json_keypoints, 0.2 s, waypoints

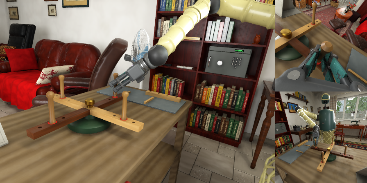R 827 186 906, 69 33 -65, 44 -90 0, 14. Base. Camera 349 793 1124, 49 -82 -30, -85 -53 7
{"arm": {"points": [745.1, 145.7, 983.8, 819.9, 200.9, 906.1, 834.7, 170.4, 906.1]}, "base": [0.0, 0.0, 0.000]}

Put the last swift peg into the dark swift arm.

{"arm": {"points": [745.1, 145.6, 977.5, 823.1, 194.4, 899.8, 831.8, 176.4, 899.9]}, "base": [0.0, 0.3, 0.000]}
